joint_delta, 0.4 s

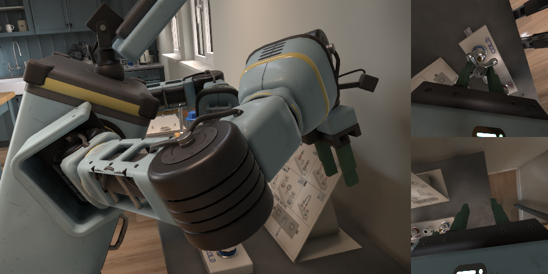R joints 141 69 -93 116 93 -97 45, 464 -360 315, 29 -7 -95, 1 -100 8, 48. L joints 120 -6 -95 102 -85 84 151, 326 -110 152, 0 1 -100, -70 71 0, 34. Torso joints 426. Base. Camera 118 -865 570, 22 93 -29, 97 -25 -7

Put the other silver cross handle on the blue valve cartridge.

L494499495499494495500490 B500500500
